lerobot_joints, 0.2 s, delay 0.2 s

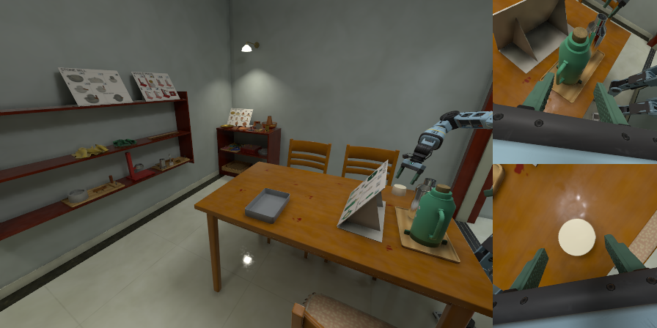R joints 34 85 -60 121 -126 41 24, 343 -397 850, 35 15 -92, 40 -92 0, 85. L joints 54 48 -22 94 -75 90 -55, 474 252 1097, 4 -79 -61, -100 -5 -1, 60. Torso joints 504. Base. Camera 1183 913 1413, 13 -93 -36, -99 -13 -1
{"right_j1.pos": 33.6, "right_j2.pos": 84.5, "right_j3.pos": -59.9, "right_j4.pos": 120.5, "right_j5.pos": -126.0, "right_j6.pos": 40.8, "right_j7.pos": 23.8, "right_grip.pos": 78, "left_j1.pos": 53.9, "left_j2.pos": 47.6, "left_j3.pos": -22.1, "left_j4.pos": 94.3, "left_j5.pos": -74.6, "left_j6.pos": 90.3, "left_j7.pos": -54.8, "left_grip.pos": 55, "t1.pos": 504.0, "forward.pos": 0.0, "left.pos": 0.0, "turn_left.pos": 0.0}

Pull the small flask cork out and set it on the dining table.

{"right_j1.pos": 40.4, "right_j2.pos": 81.6, "right_j3.pos": -54.0, "right_j4.pos": 129.2, "right_j5.pos": -119.8, "right_j6.pos": 54.9, "right_j7.pos": 21.4, "right_grip.pos": 66, "left_j1.pos": 53.9, "left_j2.pos": 47.6, "left_j3.pos": -22.2, "left_j4.pos": 94.3, "left_j5.pos": -74.7, "left_j6.pos": 90.3, "left_j7.pos": -54.8, "left_grip.pos": 55, "t1.pos": 503.9, "forward.pos": -0.1, "left.pos": -0.1, "turn_left.pos": 0.0}
